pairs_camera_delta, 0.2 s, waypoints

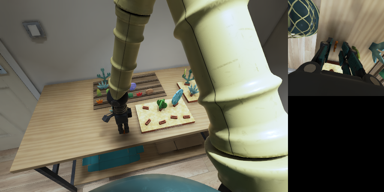R -107 164 733, 0 70 71, -22 -70 68, 30. Base. Camera 701, 0 -70 -71

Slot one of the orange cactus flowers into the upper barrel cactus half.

position x=+4 y=+10 z=+12 | base forward=+0 left=+0 turn_left=+0.0
